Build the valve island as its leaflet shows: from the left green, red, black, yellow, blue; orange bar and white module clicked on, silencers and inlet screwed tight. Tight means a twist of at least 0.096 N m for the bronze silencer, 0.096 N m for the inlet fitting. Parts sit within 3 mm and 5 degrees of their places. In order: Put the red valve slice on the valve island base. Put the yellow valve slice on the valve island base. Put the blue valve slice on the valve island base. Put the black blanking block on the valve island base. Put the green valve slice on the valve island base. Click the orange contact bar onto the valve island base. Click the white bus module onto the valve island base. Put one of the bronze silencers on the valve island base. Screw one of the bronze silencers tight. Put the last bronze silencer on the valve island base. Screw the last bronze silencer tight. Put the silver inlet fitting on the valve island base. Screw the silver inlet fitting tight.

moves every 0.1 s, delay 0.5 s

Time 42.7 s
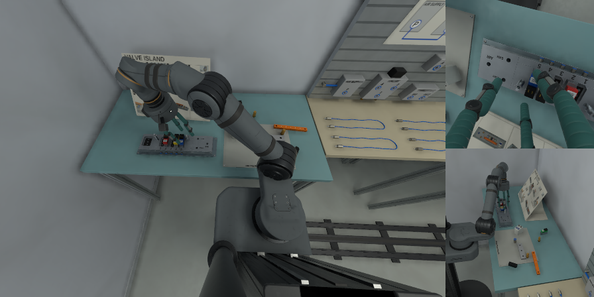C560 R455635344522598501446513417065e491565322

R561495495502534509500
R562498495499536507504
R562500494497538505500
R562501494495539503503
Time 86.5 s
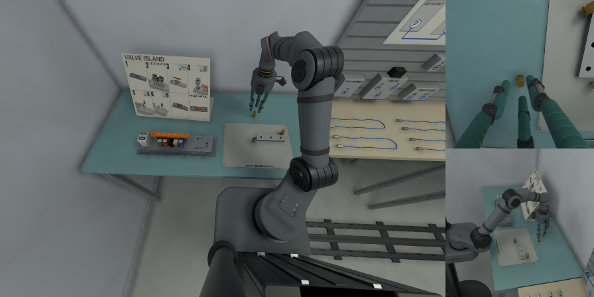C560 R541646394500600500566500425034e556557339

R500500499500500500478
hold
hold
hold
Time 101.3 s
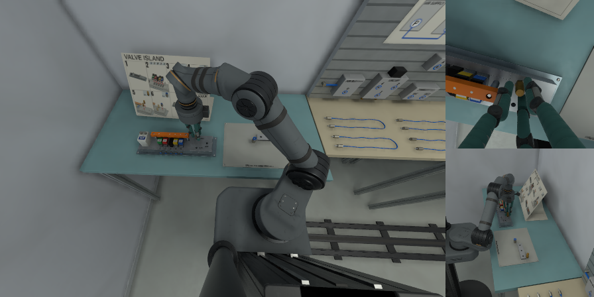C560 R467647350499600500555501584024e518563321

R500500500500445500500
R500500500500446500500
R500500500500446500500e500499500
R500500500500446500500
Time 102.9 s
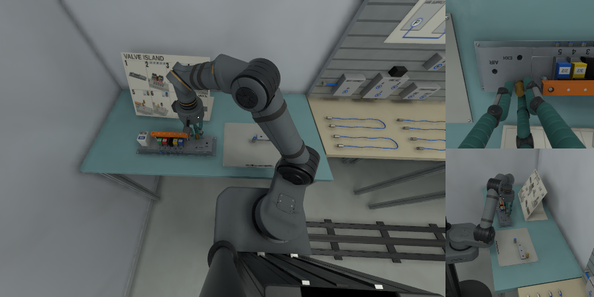C560 R467646350499600500431500427023e517556321

R500500500500445500500
R499500500500445500500
R500500500500446500500
R501500499500446500500
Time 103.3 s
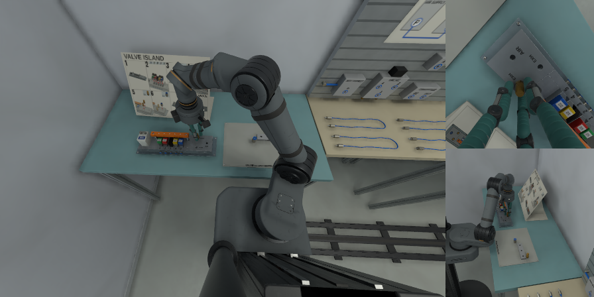C560 R467646350499600500508500400023e516555321

R500500500500446500500
R499500500500449500500
R500500500500468500500
hold
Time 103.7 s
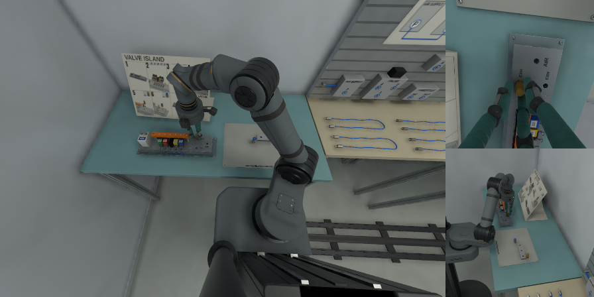C560 R467647350499600500580501440023e516556322

hold
R500500500500501500489
hold
hold
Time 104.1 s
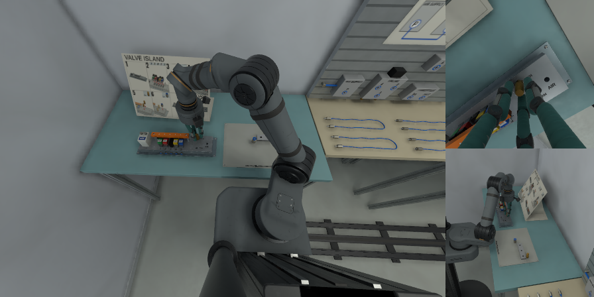C560 R467647350499600500599501512023e516555322

R500500500500500499500
R500500500500500499494
R500500500500500500500
hold
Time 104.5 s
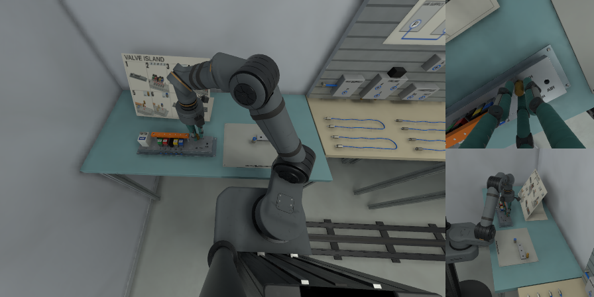C560 R467647350499600500599501515019e516555322

hold
R500500500500523500500
R500500500500546500500
R500500500500554500500e503504499
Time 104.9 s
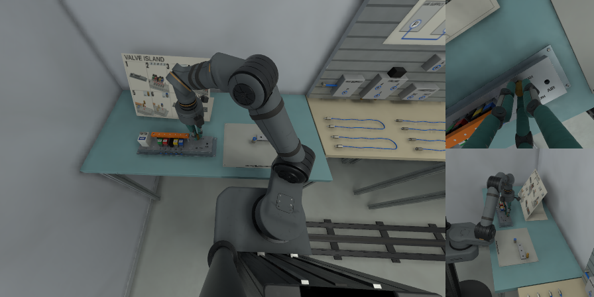C560 R467647350500600500599500515015e515555322

R500500500500554500500
R500500500500554500500
R500500500500555500500
R500500500500555500500
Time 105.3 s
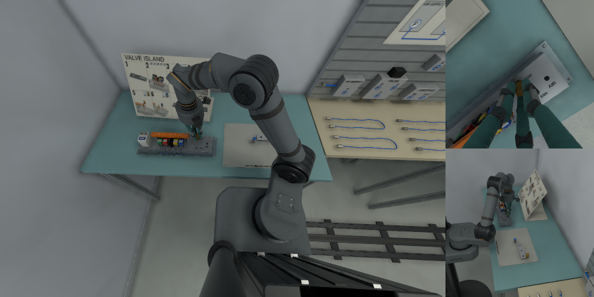C560 R467647350500600500600500490015e515555322

R500500500500554500500
R500500500500554500500e503504499
R500500500500554500500
R500500499500554500500
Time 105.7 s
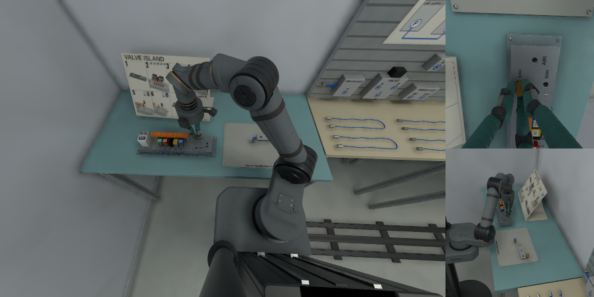C560 R467647350500600500560500420015e516556322

R500499499500555500500
R500499499500555500500
R500499499500554500500
R500499499500554500500e503505499
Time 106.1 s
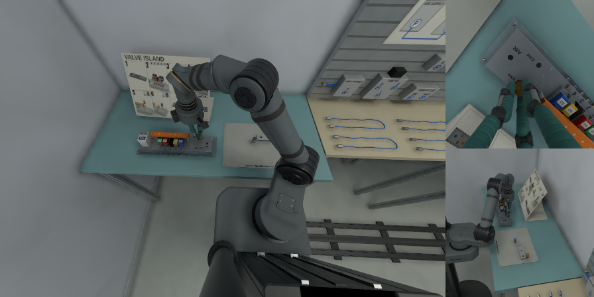C560 R467647350500600500481500402015e516557322

R500499499500554500500
R500499499500554500500
R500499499500555500500
R500499499500555500500
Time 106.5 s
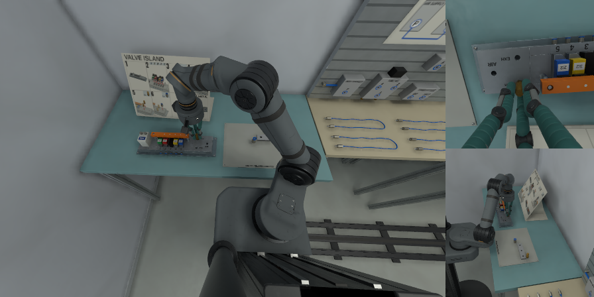C560 R467647350500600500414500449015e516558322

R500499499500554500500
R500499499500554500500
R500499499500554500500e501506498
R500499500500555500500
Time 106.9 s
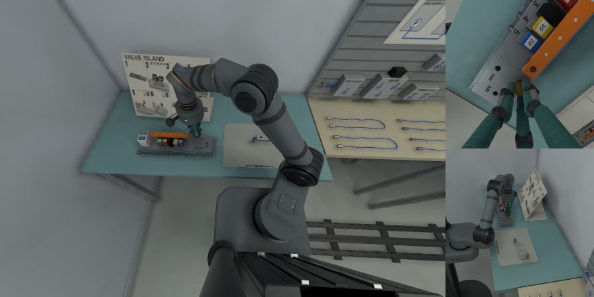C560 R467647350500600500404500529015e517559321

R500499500500555500500
R500499500500554500500
R500499500500550500500
R500499500500531500500
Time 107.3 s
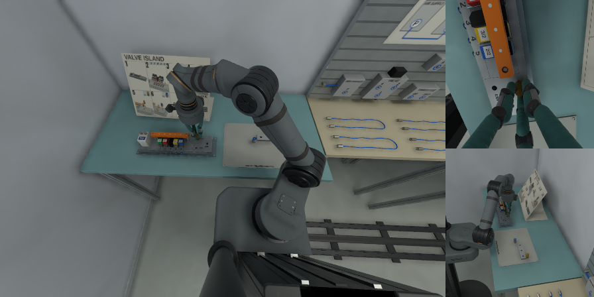C560 R467647350499600500458500591015e517560321

R500499500500511500500
hold
hold
hold
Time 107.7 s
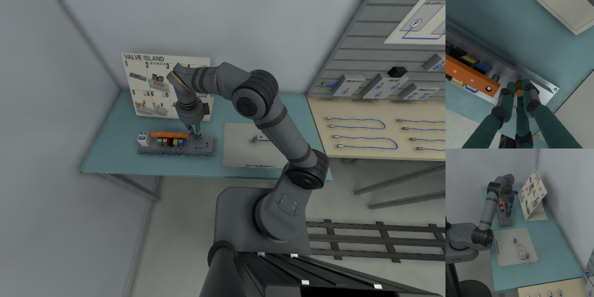C560 R467647350499600500539500592015e518563321

hold
R500498500
hold
hold
R500498500500500500510
R500498500500500500508
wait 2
R500501500500488500500
